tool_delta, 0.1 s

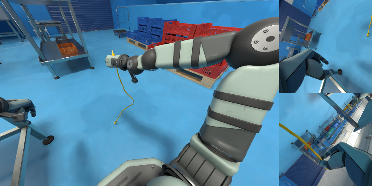R -134 201 486, -15 20 97, -99 -3 -15, 0, tips 10 30 105, 14 46 106, 6 38 53, -9 36 47. L -410 304 199, -20 98 -5, 27 0 -96, 11, tips 13 -23 104, 13 -56 105, 6 -36 63, -8 -34 56. Base. Head -35 41. Camera 779, 0 66 75, 100 0 0

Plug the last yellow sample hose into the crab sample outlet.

R460502487498496500500t503513496i502487495m500500500r500500500 L500500500500500500501t499500500i500500500m500500500r500500499 B500500500
